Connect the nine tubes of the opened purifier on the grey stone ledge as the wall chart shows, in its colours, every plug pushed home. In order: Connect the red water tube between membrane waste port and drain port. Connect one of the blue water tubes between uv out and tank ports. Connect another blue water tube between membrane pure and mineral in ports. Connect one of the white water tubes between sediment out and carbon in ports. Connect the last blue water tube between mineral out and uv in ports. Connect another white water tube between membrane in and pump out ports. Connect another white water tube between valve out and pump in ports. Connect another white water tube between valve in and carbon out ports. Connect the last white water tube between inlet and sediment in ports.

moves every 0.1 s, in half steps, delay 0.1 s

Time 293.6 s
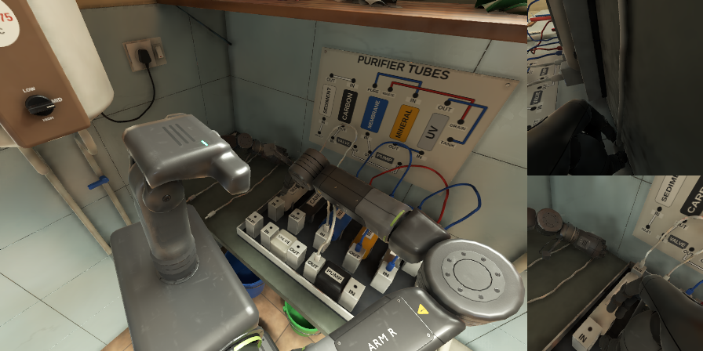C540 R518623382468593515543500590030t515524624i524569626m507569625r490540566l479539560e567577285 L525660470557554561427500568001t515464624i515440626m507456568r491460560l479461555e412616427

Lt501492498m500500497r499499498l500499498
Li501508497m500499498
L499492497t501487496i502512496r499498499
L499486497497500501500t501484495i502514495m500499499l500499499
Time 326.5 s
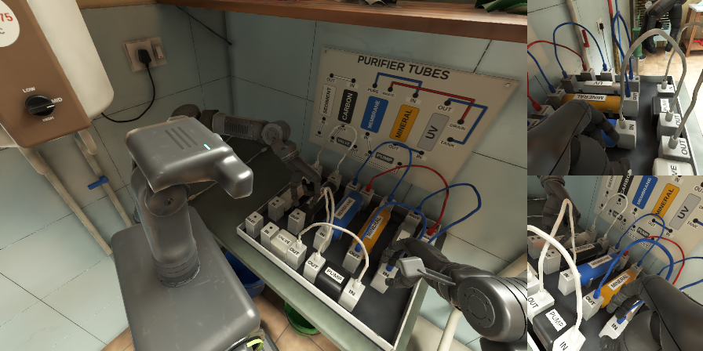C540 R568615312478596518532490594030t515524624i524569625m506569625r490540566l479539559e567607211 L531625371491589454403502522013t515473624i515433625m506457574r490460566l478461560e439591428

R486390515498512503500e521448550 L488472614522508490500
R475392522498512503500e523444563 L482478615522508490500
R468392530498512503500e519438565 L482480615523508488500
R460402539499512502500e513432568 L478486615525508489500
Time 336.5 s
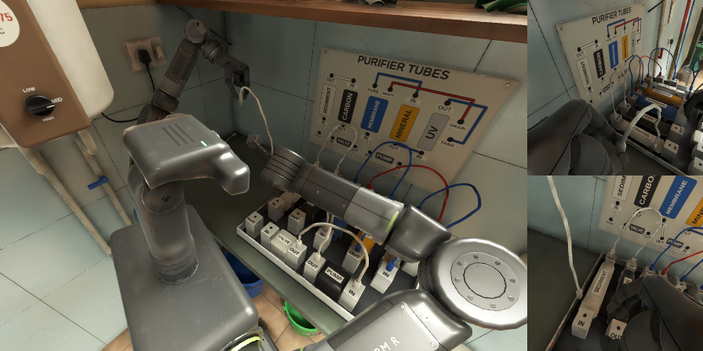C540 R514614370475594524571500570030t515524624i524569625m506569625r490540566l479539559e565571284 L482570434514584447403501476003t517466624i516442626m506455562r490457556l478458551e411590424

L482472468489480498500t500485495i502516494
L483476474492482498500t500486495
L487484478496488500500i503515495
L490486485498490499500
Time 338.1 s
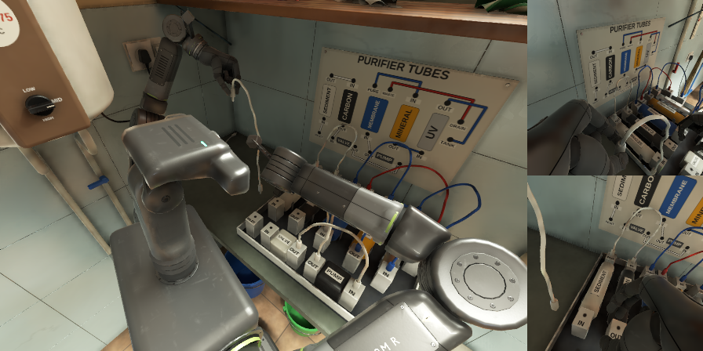C540 R515614370475594524571500570030t515524624i524569625m506569625r490540566l479539559e565571284 L477564427525580445408501460002t516466624i517441626m506455562r490457556l478458551e407591422

hold
hold
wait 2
R496510507
R491526518501502498500 Lt502487496i501516494
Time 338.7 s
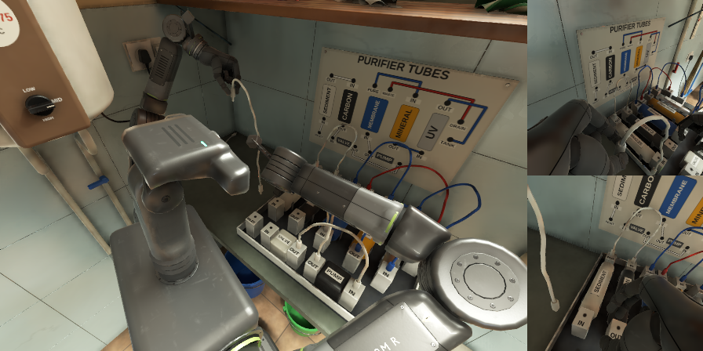C540 R515614370475594524571500570030t515524624i524569625m506569625r490540566l479539559e565571284 L477564427525580445408501460002t516466624i517441626m506455562r490457556l478458551e407591422

R485550537
R476564551502502497500
R469572560
R464568565500502496500
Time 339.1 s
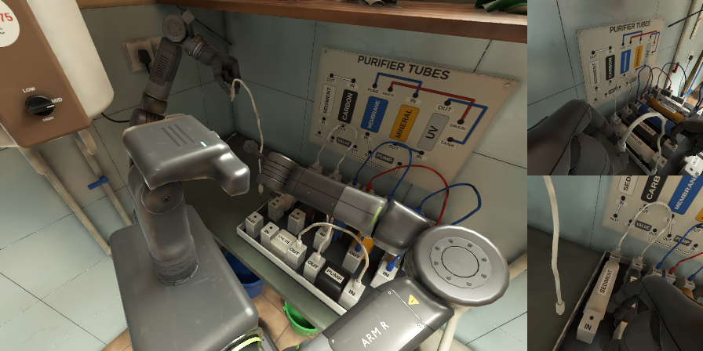C540 R511623378477594525572499570030t515524624i524569625m506569625r490540566l479539559e561575295 L477564427525580445409501460003t517466624i516442626m506455562r490457556l478458551e407591422

R459554561
R457538556
R461520546
R467508536
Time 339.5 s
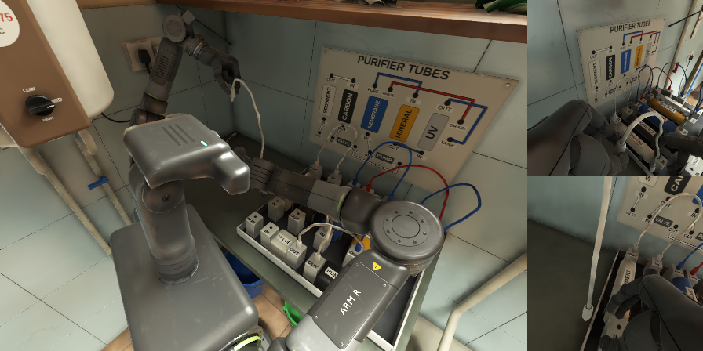C540 R505633389479595525572498569030t515524624i524569625m506569625r490540566l479539559e555579306 L477564427525580445408501460003t517466624i516442626m506455562r490457556l478458551e407591422

R474500524
R482498515
R490498508
hold
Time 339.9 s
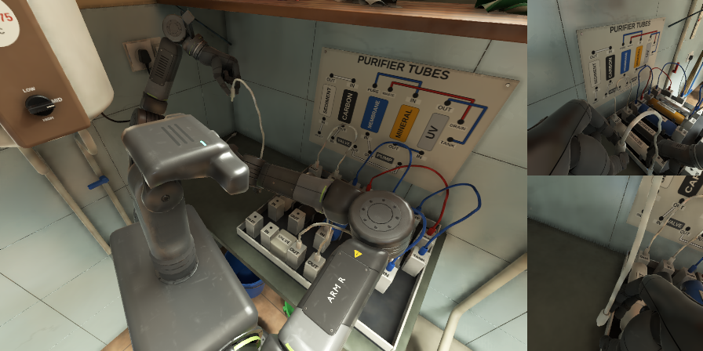C540 R499634395479595525572498569030t515524624i524569625m506569625r490540566l479539559e550580312 L477564427525580445408501460003t517466624i516442626m506455562r490457556l478458551e407591422

R499498497 Lt500486495
hold
hold
hold
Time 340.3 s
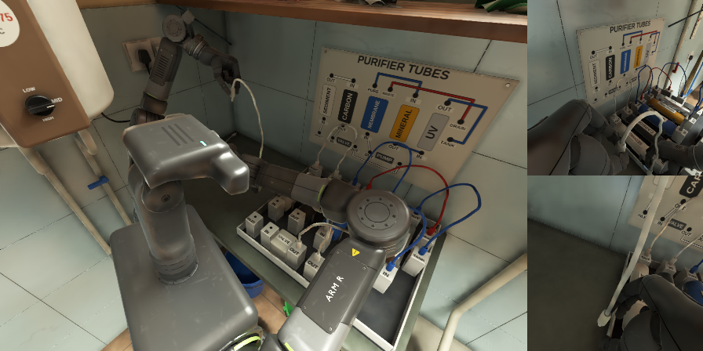C540 R499634395479594525572498569030t515524624i524569625m506569625r490540566l479539559e549580312 L477564427525580445408501460003t517466624i516442626m506455562r490457556l478458551e407591422

hold
R501498498
hold
hold
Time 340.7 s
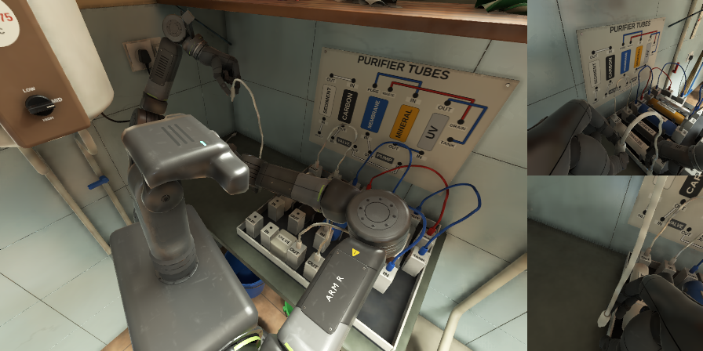C540 R499634395479594525572498569030t515524624i524569625m506569625r490540566l479539559e549580312 L477564427525580445408501460003t517466624i516442626m506455562r490457556l478458551e407591422

hold
Lt499486496
hold
hold
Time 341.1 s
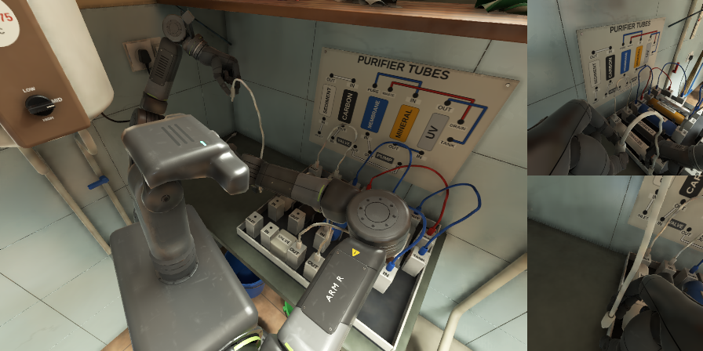C540 R499634395479594525572498569030t515524624i524569625m506569625r490540566l479539559e550580312 L477564427525580445408501460003t516466624i516442626m506455562r490457556l478458551e407591422

hold
hold
hold
hold
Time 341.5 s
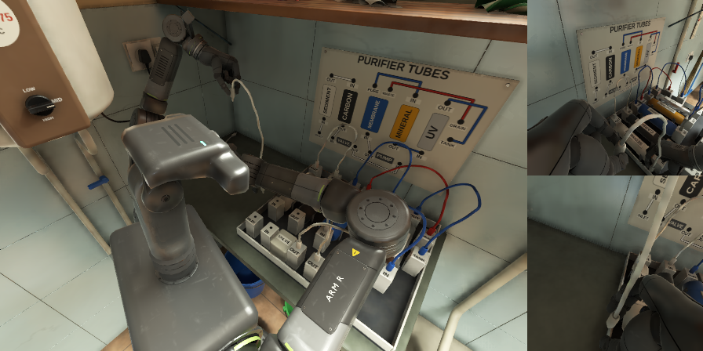C540 R499634395479594525572498569030t515524624i524569625m506569625r490540566l479539559e550580312 L477564427525580445408501460003t515466624i516442626m506455562r490457556l478458551e407591422

hold
hold
hold
hold
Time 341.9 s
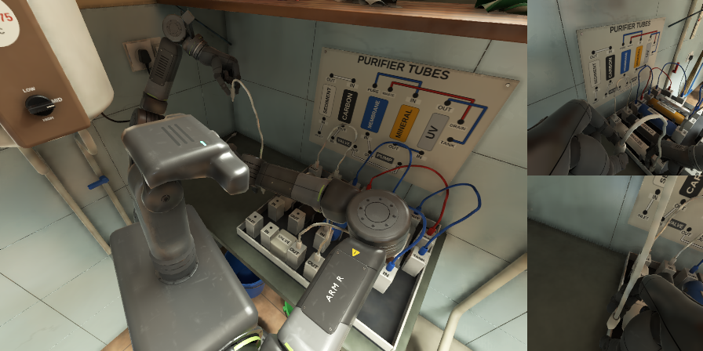C540 R499634395479594525572498569030t515524624i524569625m506569625r490540566l479539559e550580312 L477564427525580445408501460003t515466624i516442626m506455562r490457556l478458551e407591422

hold
hold
hold
hold
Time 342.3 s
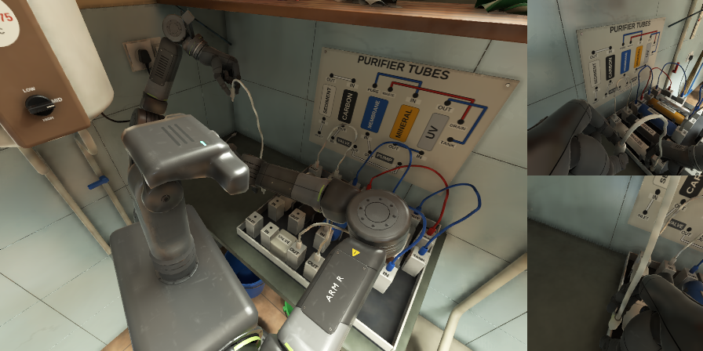C540 R499634395479594525572498569030t515524624i524569625m506569625r490540566l479539559e550580312 L477564427525580445408501460003t515466624i516442626m506455562r490457556l478458551e407591422

hold
hold
hold
hold
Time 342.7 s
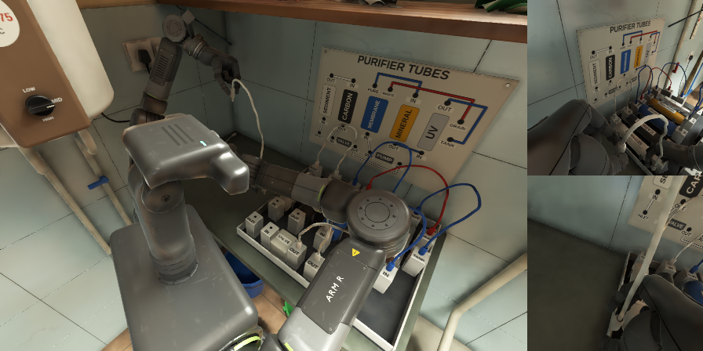C540 R499634395479594525572498569030t515524624i524569625m506569625r490540566l479539559e550580312 L477564427525580445408501460003t515466624i516442626m506455562r490457556l478458551e407591422

hold
hold
hold
hold
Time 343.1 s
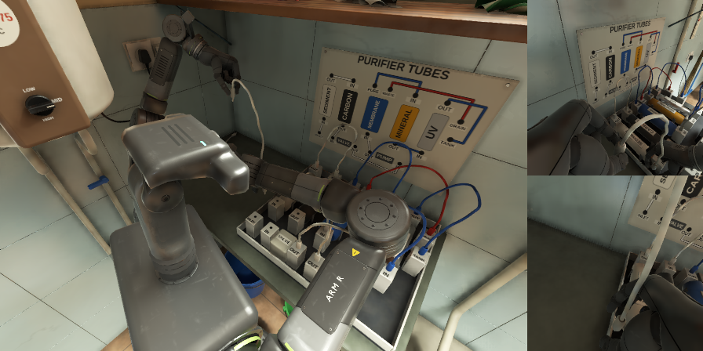C540 R499634395479594525572498569030t515524624i524569625m506569625r490540566l479539559e550580312 L477564427525580445408501460003t515466624i516442626m506455562r490457556l478458551e407591422

hold
hold
hold
hold
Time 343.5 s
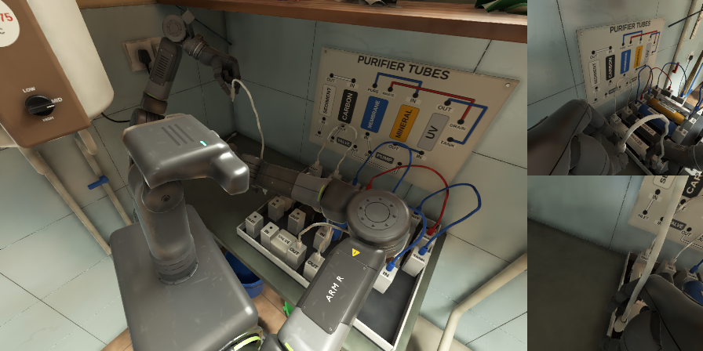C540 R499634395479594525572498569030t515524624i524569625m506569625r490540566l479539559e550580312 L477564427525580445408501460003t515466624i516442626m506455562r490457556l478458551e407591422

hold
hold
hold
hold
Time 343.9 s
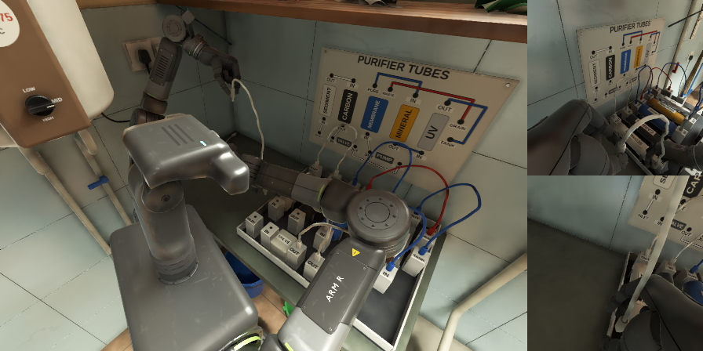C540 R499634395479594525572498569030t515524624i524569625m506569625r490540566l479539559e550580312 L477564427525580445408501460003t515466624i516442626m506455562r490457556l478458551e407591422

hold
hold
hold
hold
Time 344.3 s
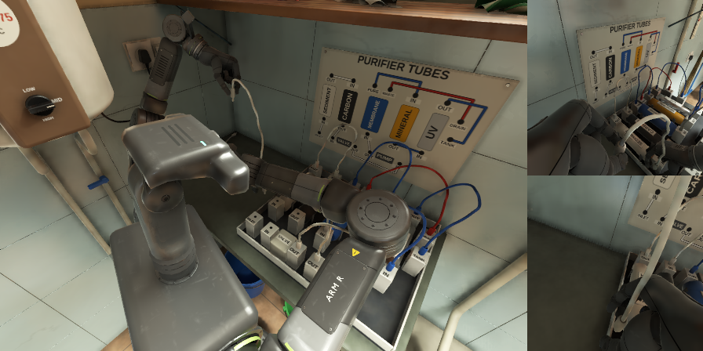C540 R499634395479594525572498569030t515524624i524569625m506569625r490540566l479539559e550580312 L477564427525580445408501460003t515466624i516442626m506455562r490457556l478458551e407591422

hold
hold
hold
hold
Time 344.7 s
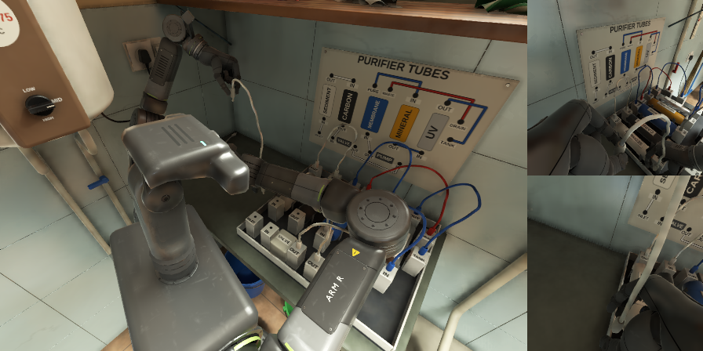C540 R499634395479594525572498569030t515524624i524569625m506569625r490540566l479539559e550580312 L477564427525580445408501460003t515466624i516442626m506455562r490457556l478458551e407591422

hold
R514494492500502500500
R524490487t500503500i500497500m500497500
R524490487t500505500i500495500m500495500
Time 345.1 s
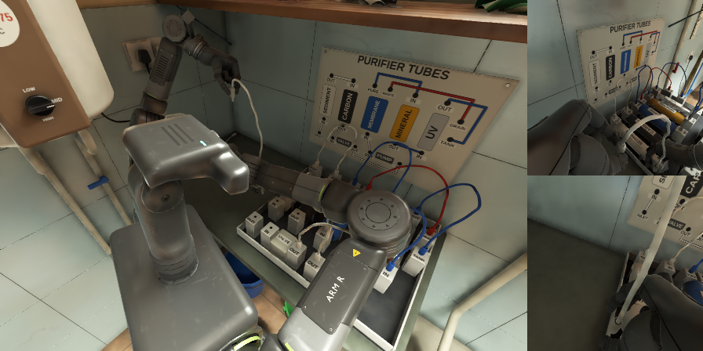C540 R500634395479594525573498569030t515524624i524569625m506569625r490540566l479539559e550580312 L477564427525580445408501460003t515466624i516442626m506455562r490457556l478458551e407591422

Rt500505500i500495500m500495500
Rt500505500i500495500m500495500
Rt500504500i500495500m500495500
Rt500504500i500495500m500495500
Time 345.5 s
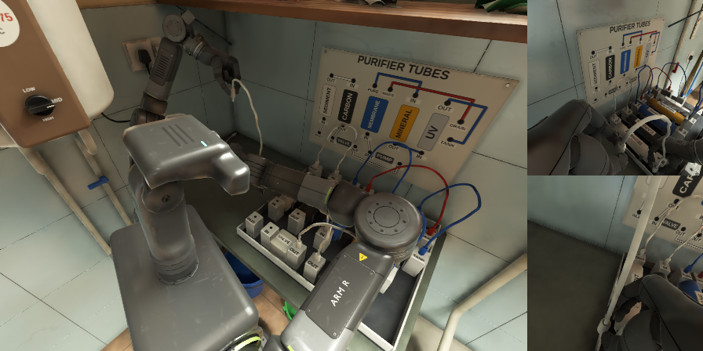C540 R502633394479594525573498569016t515531624i524562626m506562626r490540566l479539559e552579310 L477564427525580445408501460003t515466624i516442626m506455562r490457556l478458551e407591422

Rt500505500i500494500m500495500
Rt500505500i500494500m500495500
Rt500505500i500494500m500495500
Rt500505500i500494500m500494500
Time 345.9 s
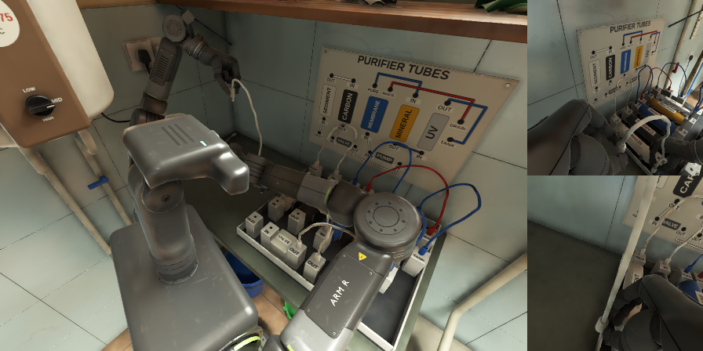C540 R502633394479594525573498569004t515536625i524555626m506556626r490540566l479539559e552579310 L477564427525580445409501460003t515466624i516442626m506455562r490457556l478458551e407591422

Rt500505500i500495500m500495500
Rt500505500
Rt500504499i499496499m500497499
Rt501510497i498495498m500495498r500501498l500500498 Lt502485495
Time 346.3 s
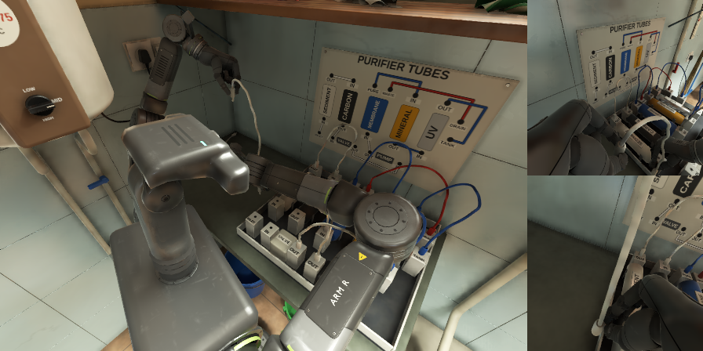C540 R502633394479594525573498569000t515541625i524551626m506551626r490540566l479539559e552579310 L477564427525580445408501460003t515466624i516442626m506455562r490457556l478458551e407591422

Rt501513495i498493497m500493496r500500497
Rt501515494i498493497m499493496l501500497
Rt502515494r500500497l501501497
Rt502515494i497493497m499493496r500500497
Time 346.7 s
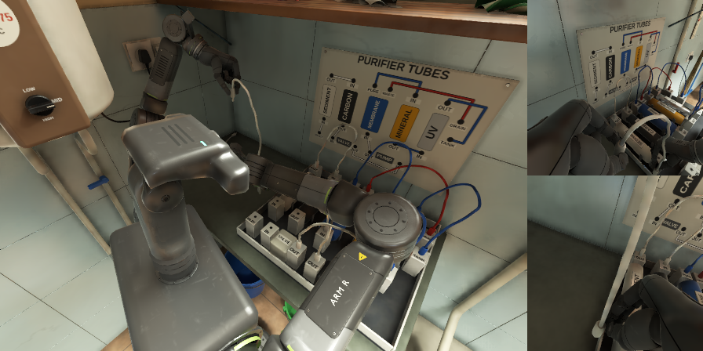C540 R502633394479594525573498569000t515543624i524549625m506550625r490540563l479539557e552579310 L477564427525580445408501460003t515466624i516442626m506455562r490457556l478458551e407591422

Rt502513495m500494497r500500497l501501498
Rt501504499i499497499m500498499r500500497l500500498
Rt500501499i500499499m500499500l500500498
Rm500499500r500501498l500501499
Rr500502500
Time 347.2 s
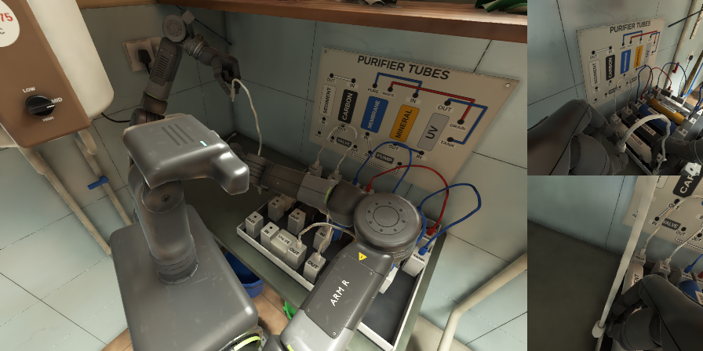C540 R502633394479594525573498569000t515542624i524550625m506550625r490540560l479540554e552579310 L477564427525580445408501460003t515466624i516442626m506455562r490457556l478458551e407591422

Rm500499499r500501501l500500501
hold
Ri500498500
hold
